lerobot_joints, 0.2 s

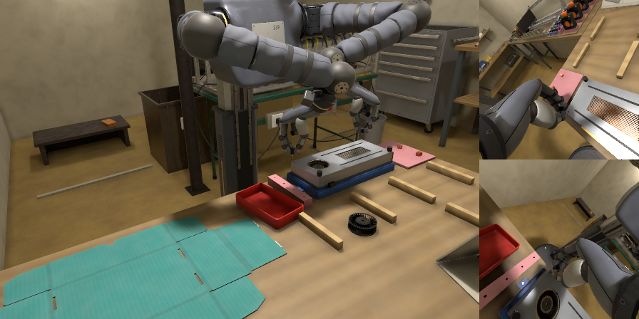R joints 95 26 -112 95 120 -95 -134, 409 -135 96, 0 0 -100, -95 -30 0, 4, tips 14 37 124, 25 57 125, 6 55 125, -10 43 56, -22 41 51. L joints 93 23 -110 122 69 -107 159, 418 122 99, 0 0 -100, -53 -85 0, 4, tips 15 -35 124, 24 -54 125, 6 -53 126, -10 -43 56, -22 -42 51. Torso joints 728. Base. Camera 1061 -686 468, -78 46 -43, 53 85 -4
{"right_j1.pos": 94.5, "right_j2.pos": 25.8, "right_j3.pos": -111.5, "right_j4.pos": 94.7, "right_j5.pos": 120.3, "right_j6.pos": -95.5, "right_j7.pos": -133.5, "right_grip.pos": 4, "right_thumb_x.pos": 14.1, "right_thumb_y.pos": 37.1, "right_thumb_z.pos": 123.6, "right_index_x.pos": 24.5, "right_index_y.pos": 56.8, "right_index_z.pos": 125.0, "right_middle_x.pos": 6.2, "right_middle_y.pos": 55.1, "right_middle_z.pos": 124.9, "right_ring_x.pos": -9.7, "right_ring_y.pos": 43.3, "right_ring_z.pos": 55.6, "right_little_x.pos": -21.9, "right_little_y.pos": 41.5, "right_little_z.pos": 50.7, "left_j1.pos": 93.4, "left_j2.pos": 22.7, "left_j3.pos": -110.0, "left_j4.pos": 122.3, "left_j5.pos": 68.8, "left_j6.pos": -107.0, "left_j7.pos": 158.5, "left_grip.pos": 4, "left_thumb_x.pos": 14.8, "left_thumb_y.pos": -35.0, "left_thumb_z.pos": 124.1, "left_index_x.pos": 24.1, "left_index_y.pos": -54.2, "left_index_z.pos": 125.3, "left_middle_x.pos": 6.0, "left_middle_y.pos": -53.0, "left_middle_z.pos": 125.5, "left_ring_x.pos": -10.2, "left_ring_y.pos": -43.0, "left_ring_z.pos": 55.7, "left_little_x.pos": -22.0, "left_little_y.pos": -41.7, "left_little_z.pos": 50.9, "t1.pos": 727.7, "forward.pos": 0.0, "left.pos": 0.0, "turn_left.pos": 0.0}

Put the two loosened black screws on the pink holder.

{"right_j1.pos": 96.1, "right_j2.pos": 33.0, "right_j3.pos": -112.1, "right_j4.pos": 96.5, "right_j5.pos": 125.2, "right_j6.pos": -90.6, "right_j7.pos": -123.9, "right_grip.pos": 0, "right_thumb_x.pos": 14.0, "right_thumb_y.pos": 44.5, "right_thumb_z.pos": 121.2, "right_index_x.pos": 23.1, "right_index_y.pos": 52.9, "right_index_z.pos": 123.8, "right_middle_x.pos": 6.0, "right_middle_y.pos": 51.4, "right_middle_z.pos": 123.4, "right_ring_x.pos": -9.8, "right_ring_y.pos": 42.8, "right_ring_z.pos": 55.7, "right_little_x.pos": -21.6, "right_little_y.pos": 41.5, "right_little_z.pos": 50.7, "left_j1.pos": 96.9, "left_j2.pos": 22.4, "left_j3.pos": -110.9, "left_j4.pos": 125.7, "left_j5.pos": 64.0, "left_j6.pos": -102.3, "left_j7.pos": 146.7, "left_grip.pos": 0, "left_thumb_x.pos": 15.8, "left_thumb_y.pos": -44.3, "left_thumb_z.pos": 121.1, "left_index_x.pos": 22.7, "left_index_y.pos": -49.3, "left_index_z.pos": 123.5, "left_middle_x.pos": 5.7, "left_middle_y.pos": -47.5, "left_middle_z.pos": 122.8, "left_ring_x.pos": -10.6, "left_ring_y.pos": -42.4, "left_ring_z.pos": 56.0, "left_little_x.pos": -21.5, "left_little_y.pos": -41.7, "left_little_z.pos": 51.1, "t1.pos": 724.2, "forward.pos": 0.0, "left.pos": 0.0, "turn_left.pos": 0.0}
